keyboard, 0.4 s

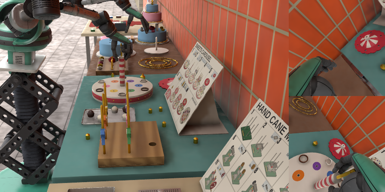R -114 423 1582, 0 100 0, 84 0 53, 30, tips 15 24 125, 24 69 125, 6 69 125, -10 41 63, -22 40 56. L -47 364 1943, -1 100 1, -100 -1 9, 96, tips 15 12 123, 21 -106 124, 4 -106 125, -13 -107 122, -28 -104 102. Base. Camera 573, 0 37 93, 100 1 0

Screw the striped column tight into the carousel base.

R> d1 r1 w1 q30 x1 ring 0 0 1 little 0 0 2
